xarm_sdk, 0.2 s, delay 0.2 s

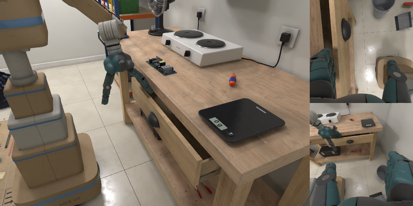R 654 10 333, 3 82 -57, 99 -9 -9, 156, tips 0 -96 181, 43 93 184, 14 93 184, -14 93 184, -43 93 184. L 390 436 121, 23 9 -97, -1 -100 -10, 156, tips 0 97 180, 43 -101 180, 14 -101 180, -14 -101 180, -43 -101 180. Camera 1160 246 564, -78 33 -54, 40 92 -1
right.set_servo_cartesian([654.2, 9.9, 332.6, -171.2, -54.9, 77.4])
right.set_gripper_position(850)
right.move_thumb(0.0, -95.8, 180.6)
right.move_index(42.7, 92.9, 183.7)
right.move_middle(14.2, 92.9, 183.7)
right.move_ring(-14.2, 92.9, 183.7)
right.move_little(-42.7, 92.9, 183.7)
left.set_servo_cartesian([389.6, 435.7, 121.1, -174.3, -13.0, -2.0])
left.set_gripper_position(850)
left.move_thumb(0.0, 96.5, 180.3)
left.move_index(42.7, -100.9, 180.1)
left.move_middle(14.2, -100.9, 180.1)
left.move_ring(-14.2, -100.9, 180.2)
left.move_little(-42.7, -101.0, 180.1)

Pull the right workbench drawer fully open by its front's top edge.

right.set_servo_cartesian([654.4, 7.0, 332.5, -171.2, -54.9, 77.3])
left.set_servo_cartesian([389.2, 351.5, 139.5, -193.5, -14.5, 3.5])
left.set_gripper_position(840)
left.move_thumb(0.0, 96.6, 180.2)
left.move_index(42.7, -93.4, 183.4)
left.move_middle(14.2, -93.4, 183.4)
left.move_ring(-14.2, -92.3, 184.0)
left.move_little(-42.7, -85.1, 186.1)
